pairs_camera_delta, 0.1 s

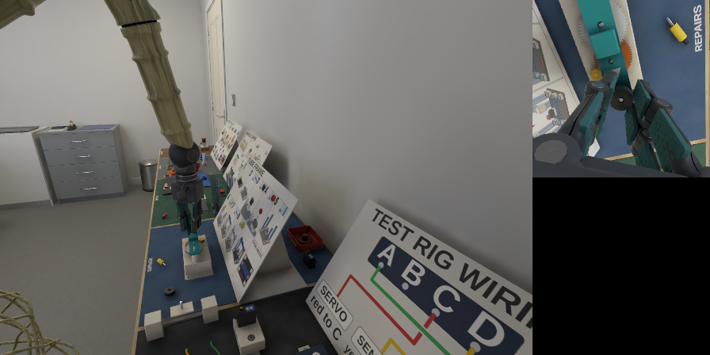R -239 146 842, -2 94 34, -98 -9 20, 22. Camera 520, 1 -94 -34

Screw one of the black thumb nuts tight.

position x=+2 y=+1 z=-2 rotation rx=-0.9 ry=+4.0 rz=+1.1 grip=-9
